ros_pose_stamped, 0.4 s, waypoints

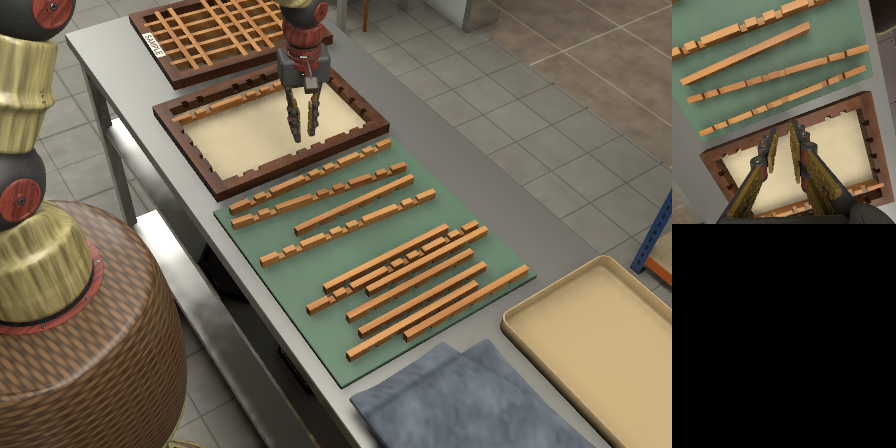R 635 66 119, 1 1 -100, -80 60 0, 18. Base. Camera -196 -665 1056, 53 41 -74, 64 -77 3
pose: {position: {x: 0.6347, y: 0.0665, z: 0.1189}, orientation: {x: -0.449, y: 0.893, z: 0.003, w: 0.007}}
gripper: {position: 0.0183}
base: {forward: 0.0000, left: 0.0000, turn_left: 0.000}

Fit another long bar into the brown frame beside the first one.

pose: {position: {x: 0.6121, y: 0.0081, z: 0.1189}, orientation: {x: -0.237, y: 0.971, z: 0.003, w: 0.005}}
